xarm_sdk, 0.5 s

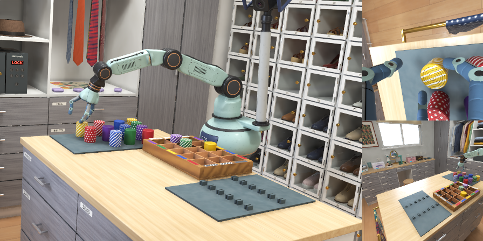R 743 -179 103, 30 -24 -92, -72 58 -39, 77, tips 0 -46 146, 40 23 147, -40 23 146. Base. Camera 1680 1922 601, -58 -79 -20, -81 57 10
arm.set_servo_cartesian([743.1, -179.1, 103.4, -157.2, 0.2, -128.5])
arm.set_gripper_position(458)
arm.move_thumb(0.0, -46.4, 146.4)
arm.move_index(40.3, 23.1, 146.7)
arm.move_middle(-39.9, 22.9, 146.4)
base.move(0.0, 0.0, 0.0)

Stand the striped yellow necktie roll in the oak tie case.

arm.set_servo_cartesian([742.6, -178.6, 80.2, -157.2, 0.2, -128.5])
arm.set_gripper_position(391)
arm.move_thumb(0.0, -39.3, 146.5)
arm.move_index(34.9, 19.9, 146.7)
arm.move_middle(-34.6, 20.2, 146.4)
base.move(0.1, 0.0, 0.0)
